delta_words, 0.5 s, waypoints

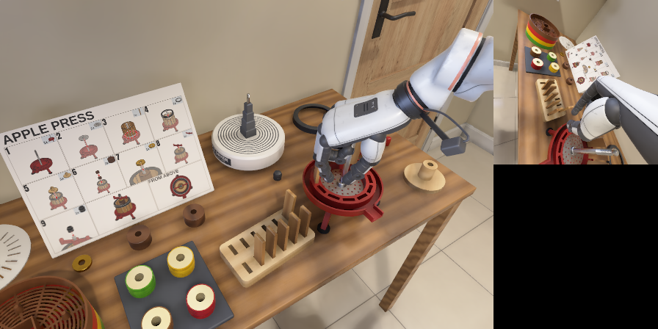R 185 493 485, 2 99 10, -98 0 21, 4, tips 21 48 176, 22 85 178, 9 62 105, -14 57 94, -31 56 84. Base. Camera 711, 0 69 72, 100 0 0

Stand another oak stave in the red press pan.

R left 46 down 44 near 5 tipnear 5 ccw 36 open 1t500500500i500500500m500500500r500500500l500500500 B500500500
